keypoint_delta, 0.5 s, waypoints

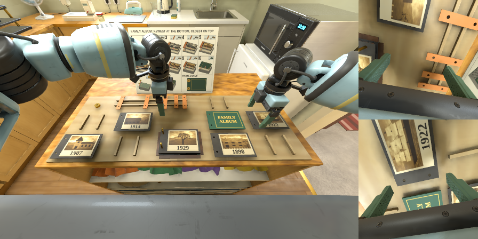R 321 376 323, 2 100 -2, 1 -2 -100, 106. L -68 356 369, 0 100 0, 0 0 100, 106. Base. Head 0 52. Camera 437, 0 79 62, 100 0 0

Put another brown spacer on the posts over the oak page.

R500500500 L498519568498499501500501501 B500500500 E499499
